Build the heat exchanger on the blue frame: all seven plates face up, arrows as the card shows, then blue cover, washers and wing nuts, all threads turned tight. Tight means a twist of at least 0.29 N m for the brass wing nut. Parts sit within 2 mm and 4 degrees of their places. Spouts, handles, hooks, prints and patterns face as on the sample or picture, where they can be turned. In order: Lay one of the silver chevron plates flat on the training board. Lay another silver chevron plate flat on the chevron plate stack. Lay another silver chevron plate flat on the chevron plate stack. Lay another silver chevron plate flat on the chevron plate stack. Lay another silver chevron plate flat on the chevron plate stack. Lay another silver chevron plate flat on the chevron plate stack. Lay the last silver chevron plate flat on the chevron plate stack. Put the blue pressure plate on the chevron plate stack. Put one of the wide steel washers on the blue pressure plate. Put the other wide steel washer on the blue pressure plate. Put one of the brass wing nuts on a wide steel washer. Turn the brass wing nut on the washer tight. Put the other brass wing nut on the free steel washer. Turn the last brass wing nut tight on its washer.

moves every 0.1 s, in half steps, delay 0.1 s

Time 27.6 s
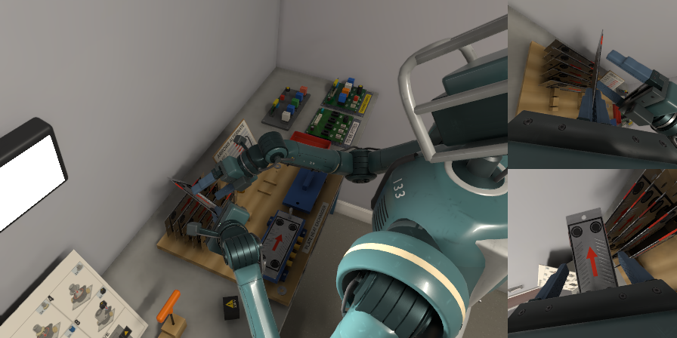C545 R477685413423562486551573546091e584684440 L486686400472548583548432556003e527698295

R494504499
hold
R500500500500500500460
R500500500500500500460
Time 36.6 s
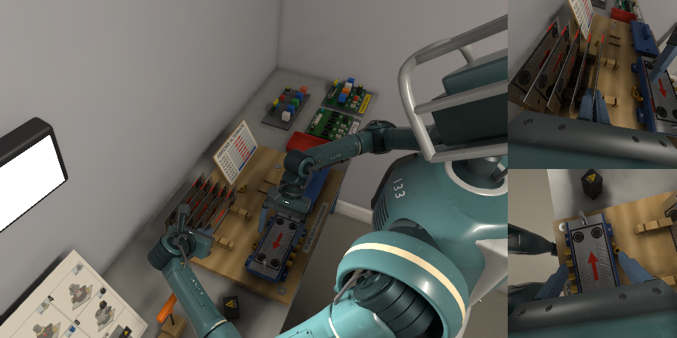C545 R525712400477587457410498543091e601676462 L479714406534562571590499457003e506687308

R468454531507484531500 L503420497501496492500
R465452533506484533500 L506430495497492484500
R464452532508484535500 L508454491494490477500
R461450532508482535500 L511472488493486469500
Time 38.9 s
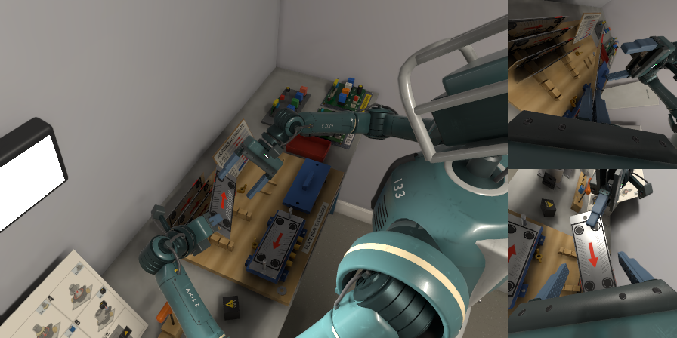C545 R497682417437562453428431505091e600668468 L487689397548544576569428498003e506685299

hold
L500498500
hold
R492508493
R476524480500500503500
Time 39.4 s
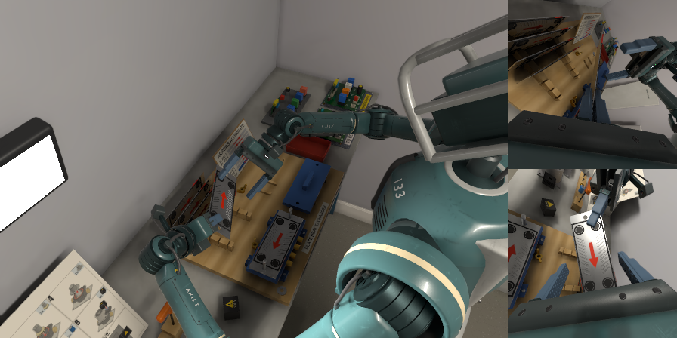C545 R496683417437562453428431506091e600668468 L487689397548544576569428498003e506685299

R467534475
R468530477
R479520484
L500498500
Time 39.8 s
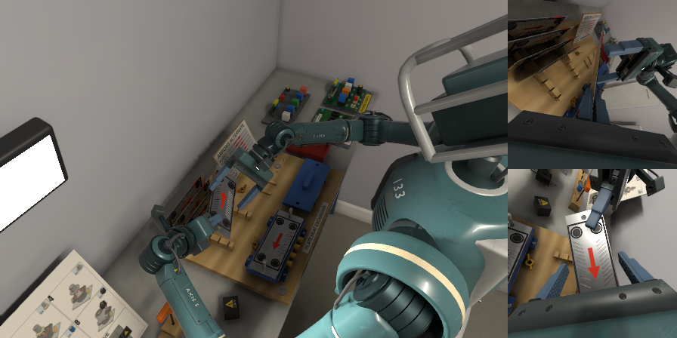C545 R490689412436561453429430506091e595670464 L487689397548544576569428498003e506685299

R499502498
R500500500498500501460
R500500500498500501460
R500500500500500500460
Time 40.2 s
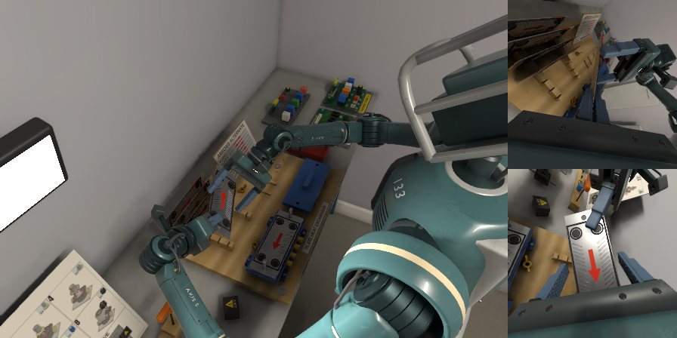C545 R489690412436560453429430506086e594671463 L487689397548544576569428498003e506685299

R502498499500500500460
R502500499500500500490
R502500499500498500490
R500500500500498500490
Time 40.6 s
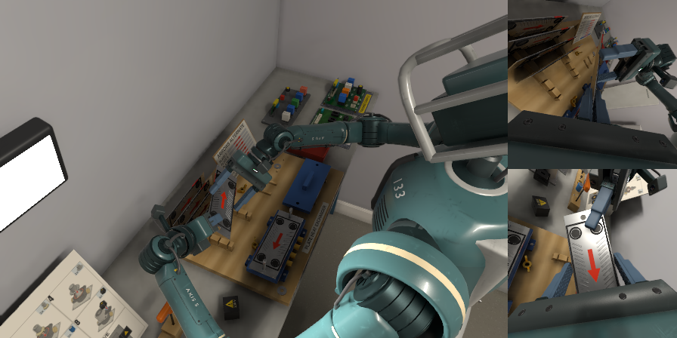C545 R489690412436560453429429506076e594671463 L487689397549544575569428498003e506685299

hold
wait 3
L500500500500500500510
L500500500500500500507
hold
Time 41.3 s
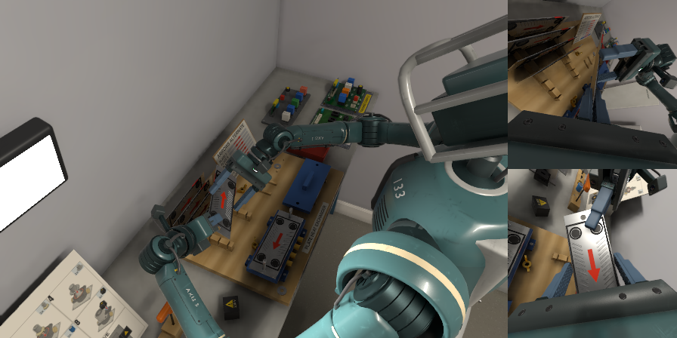C545 R489690412436560453429429506076e594671463 L487689397548544576569428498005e505685299

hold
L489490480
L467470447
R513500497499504493500 L457466434503502503500
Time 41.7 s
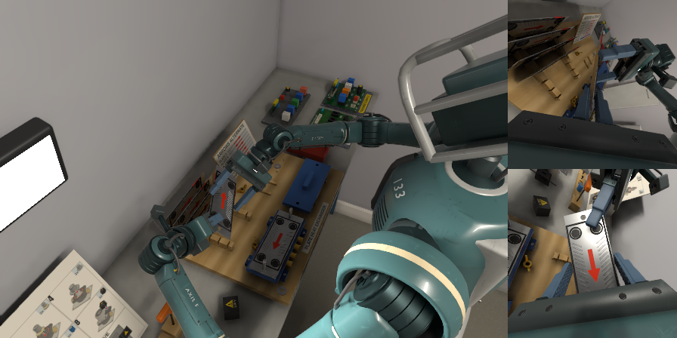C545 R489690412436560452429430505076e594671463 L486688396548544576569428498010e505684298

R538504493496510480500 L464480452503504507500
R557506487494514471500 L473502476503508516500
R564508487492516468500 L475520492505514525500
R564508484491516466500 L474532500507516531500
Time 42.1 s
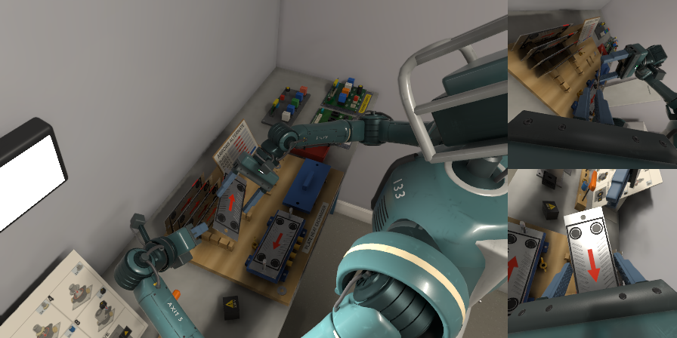C545 R496691410441567455421439512076e596670464 L478684385548546575574433494010e503680293

R566510483492516465500 L477538506509516534500
R563514482492516465500 L478538508509516534500
R560520482492516465500 L479538509508516535500
R559526481492516465500 L479538515508516535500
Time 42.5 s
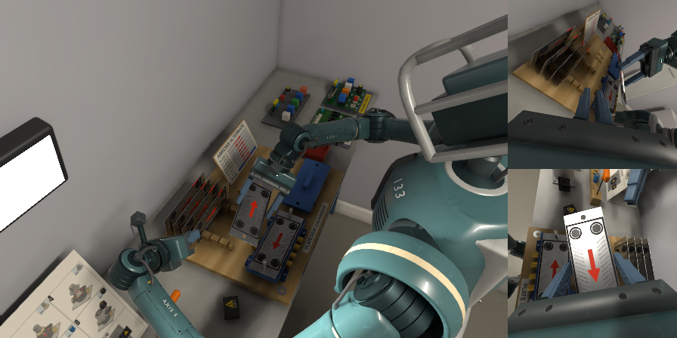C545 R510693406455578457411462525076e599670466 L473692386545552572586453480010e502680296

R552532478492516465500 L481538521508516535500
R548538477492516465500 L486538527508518535500e501510527
R545542476492514468500 L487538531509516534500
R532536482494510477500 L489534534508516532500
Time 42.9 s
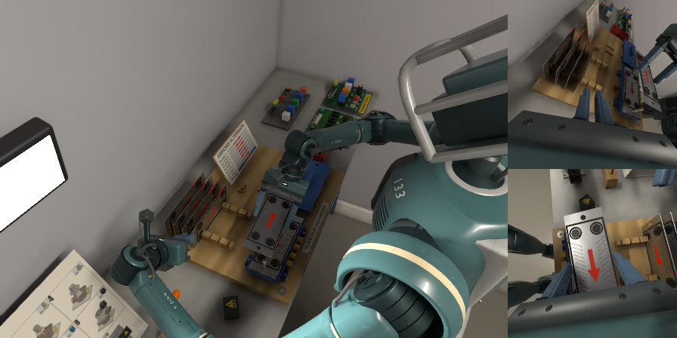C545 R522700402471585457408488538076e599672465 L469700390540559570592478467010e501681301

R514526491 L491530530508514529500
R503514497 L494522521506508521500
R500504500500500500500 L498510510502504509500
hold
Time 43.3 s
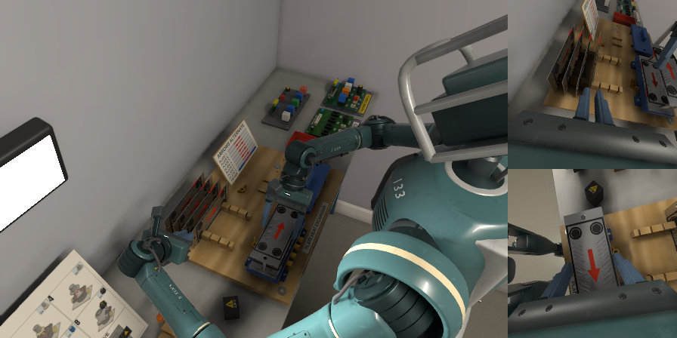C545 R526707399478587455410499543076e600674464 L467707397534562570590499457010e501682306

hold
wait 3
R498496501
hold
hold
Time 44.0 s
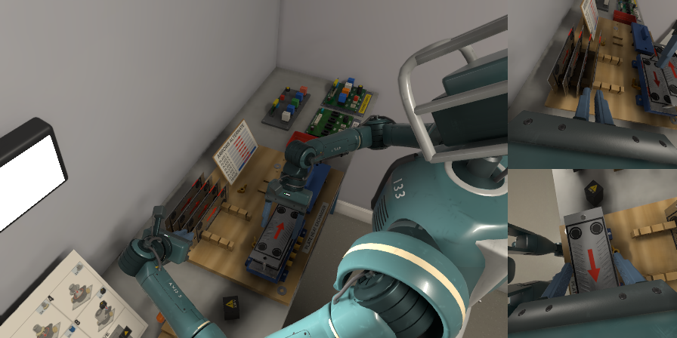C545 R526706400478587456410499543076e600674464 L467707397534563570590499456010e501682306

hold
R500506500 L503506507
R500512500 L508516516
R501518502 L515528531
R501522502 L518534542
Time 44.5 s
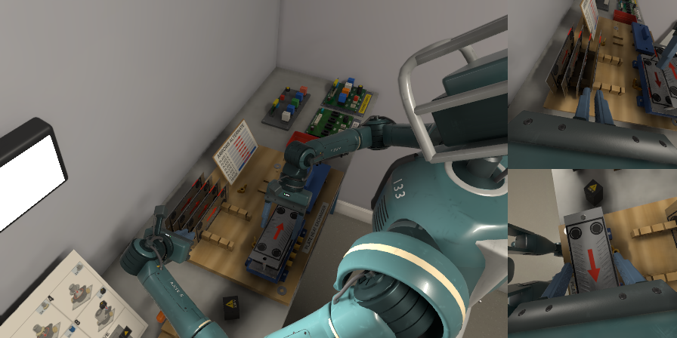C545 R526708400478587456410499543076e600674463 L468708399535562570590499456010e501683307

R500524500 L521536545
R500522500 L519534539
R500512500 L512522524
L503508510
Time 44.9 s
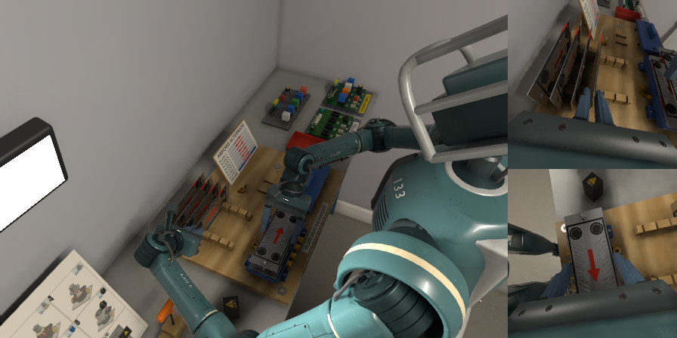C545 R526713400478587456410499543076e601676463 L472716407535562570590499456010e503685314

hold
L500500500500498500500
L500500500500498500490
hold
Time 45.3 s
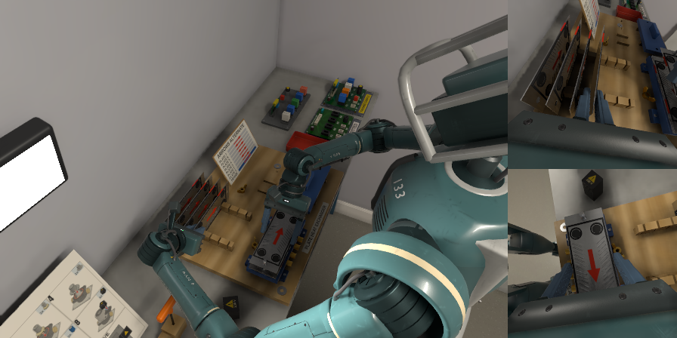C545 R526713400478587456410499543076e602676463 L473717409534562570590499457010e504685314

hold
hold
hold
hold
R502494499497500503500
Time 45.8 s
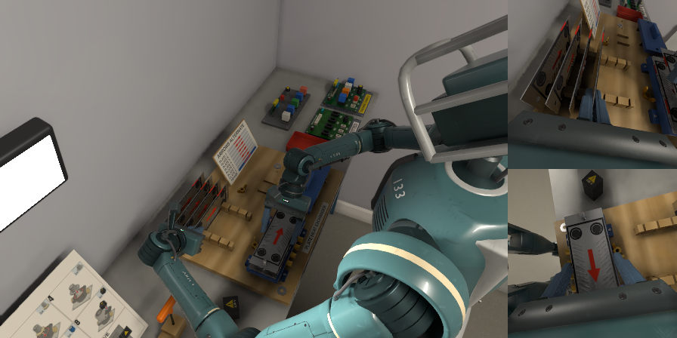C545 R526713400478587456410499543076e602676463 L473717409534563570590499457003e504685314

R502490499495500504500
R500498500
R500506500498500501500
hold
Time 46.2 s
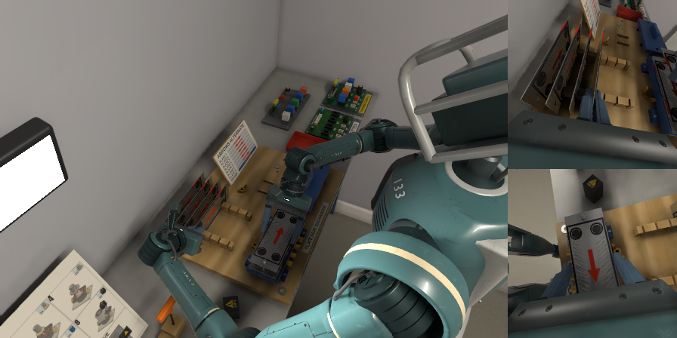C545 R526713400477586454410499543076e603676463 L473717409534563570590499457003e504685314

hold
hold
R501510502
R501522502
R500524500
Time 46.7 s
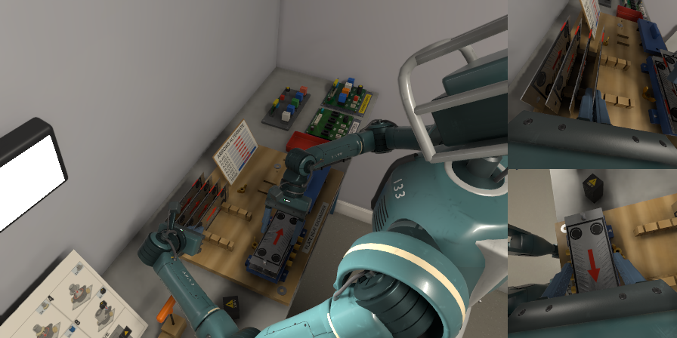C545 R526714400477585454410498543076e603677463 L473717409534563570590499457003e504685314

R500518500
R500508500
R500502500500500500515
hold
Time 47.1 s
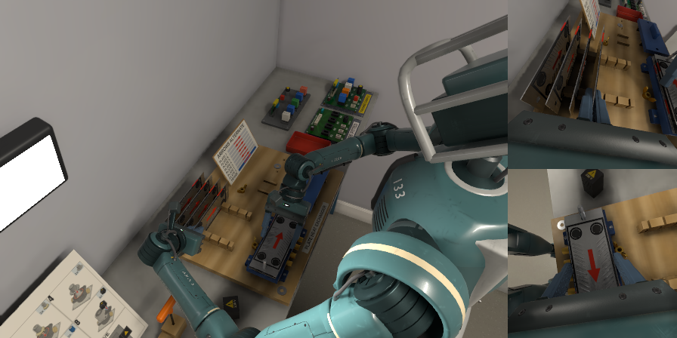C545 R526718400477585454410499543076e604678462 L473717409534563570590499457003e504685314

hold
hold
R501494502
R501466502
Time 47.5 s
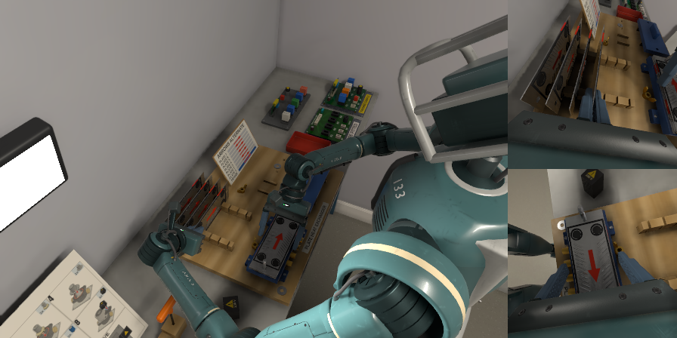C545 R526718399477585454410499543091e604678462 L473717409534563570590499457003e504685314

R498440501499502498500 L500498500
R489446506493514498500 L500486500
R483466514487524497500 L500468500
R478476518483530495500 L500440500
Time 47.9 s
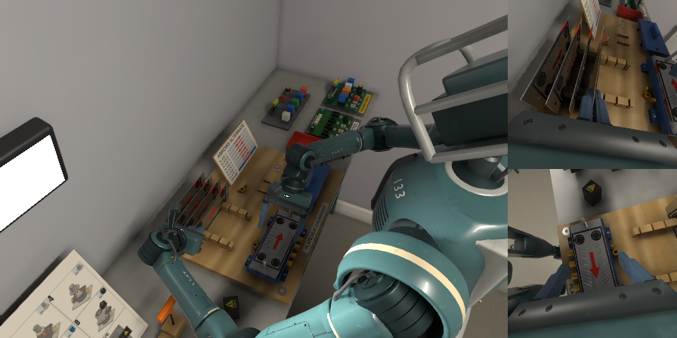C545 R525709400475585453412500547091e603675464 L473716409534563570590499457003e504685314

R477476519482534494500 L500418500e487484497
R475474520481534495500e510508497 L502412499502496496500
R474474521482534497500e510510497 L506422498502490493500
R475474523483536495500 L509446495503482487500
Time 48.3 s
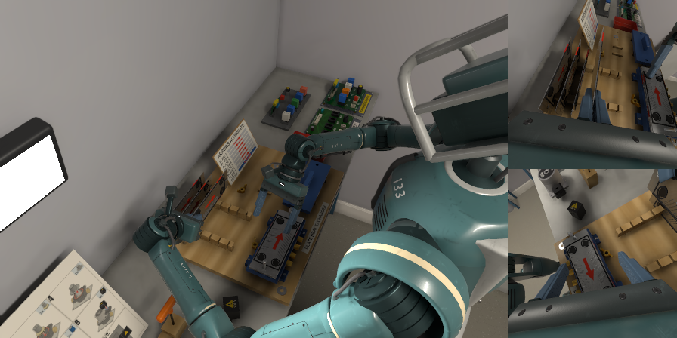C545 R520703404467579449425511566091e605676464 L473701409533563570591499458003e501682313

R475474523483536495500 L512466496503476482500
R475474523483534495500 L515482493504470479500
R475474523483534495500 L515488493504468479500
R474474521482534497500 L515490493505468478500
